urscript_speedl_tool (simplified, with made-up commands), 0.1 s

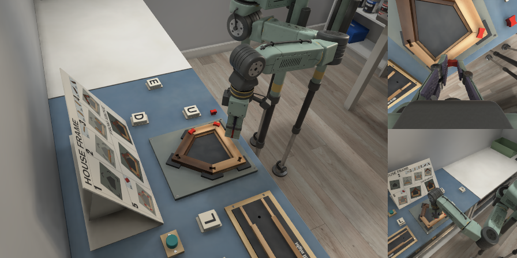R 148 656 639, -1 100 1, 26 -1 97, 21. Base. Camera 755, 3 72 70, 100 -4 0

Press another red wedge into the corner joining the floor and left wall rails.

speedl(in_tool([-0.119, -0.160, 0.015, 0.03, -0.01, 0.30]), a=5)
rq_move(255)
set_base([0.000, 0.000, 0.00])
